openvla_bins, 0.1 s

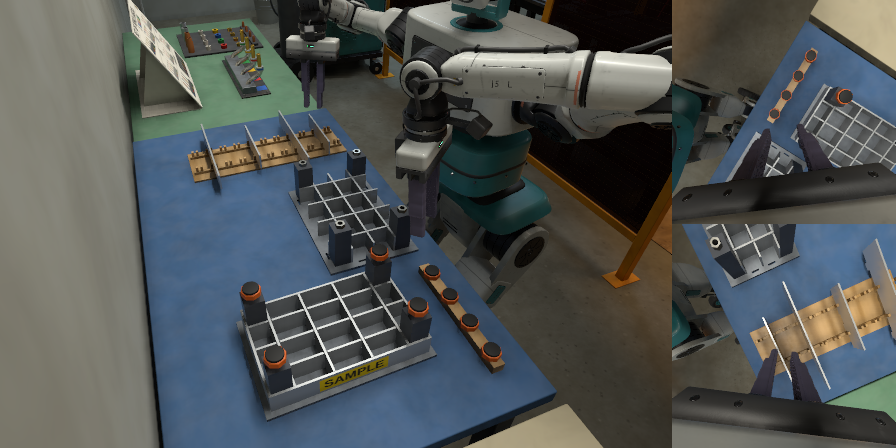R -61 -328 1259, -2 84 55, -98 -12 16, 24. L 153 -8 810, 10 79 61, -47 58 -67, 48. Base. Camera 687, 0 -76 -64

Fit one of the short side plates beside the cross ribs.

129 134 139 124 101 105 47 130 134 112 129 107 116 95 128 128 128
